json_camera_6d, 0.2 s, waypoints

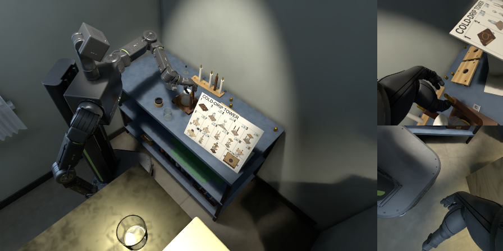R -618 496 1508, -64 36 68, 75 48 46, 81, tips 13 -10 103, 18 89 104, 3 90 105, -11 90 102, -24 88 86. L 20 -221 1441, 26 55 79, -94 33 8, 32, tips 12 -17 105, 20 -62 105, 5 -61 105, -8 -34 56, -18 -33 50. Base. Camera 1952, 4 -63 -78
{"right": {"position": [-0.618, 0.496, 1.508], "rotation": [0.160, -0.804, 0.572, 0.751, 0.475, 0.459], "gripper": 0.081, "thumb": [0.013, -0.010, 0.103], "index": [0.018, 0.089, 0.104], "middle": [0.003, 0.090, 0.105], "ring": [-0.011, 0.090, 0.102], "little": [-0.024, 0.088, 0.086]}, "left": {"position": [0.020, -0.221, 1.441], "rotation": [0.215, 0.768, -0.604, -0.942, 0.327, 0.080], "gripper": 0.032, "thumb": [0.012, -0.017, 0.105], "index": [0.020, -0.062, 0.105], "middle": [0.005, -0.061, 0.105], "ring": [-0.008, -0.034, 0.056], "little": [-0.018, -0.033, 0.050]}, "base": [0.000, 0.000, 0.000]}

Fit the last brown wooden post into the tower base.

{"right": {"position": [-0.618, 0.496, 1.508], "rotation": [0.159, -0.804, 0.572, 0.751, 0.475, 0.458], "gripper": 0.081, "thumb": [0.013, -0.010, 0.103], "index": [0.018, 0.089, 0.104], "middle": [0.003, 0.090, 0.105], "ring": [-0.011, 0.090, 0.102], "little": [-0.024, 0.088, 0.086]}, "left": {"position": [0.042, -0.256, 1.435], "rotation": [0.215, 0.769, -0.602, -0.948, 0.312, 0.060], "gripper": 0.032, "thumb": [0.012, -0.016, 0.105], "index": [0.020, -0.061, 0.105], "middle": [0.005, -0.061, 0.105], "ring": [-0.008, -0.034, 0.055], "little": [-0.018, -0.033, 0.049]}, "base": [0.000, 0.000, 0.000]}
